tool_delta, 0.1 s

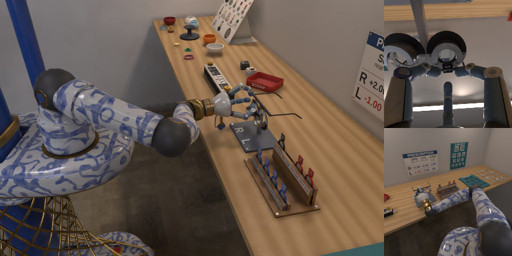R 200 548 1019, 97 -4 25, -23 -53 81, 30, tips 0 -23 133, 20 12 133, -20 11 133. Camera 680, -1 55 84, 100 2 0

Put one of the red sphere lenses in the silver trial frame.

R488507486500500500499t500500500i501500500m501500500
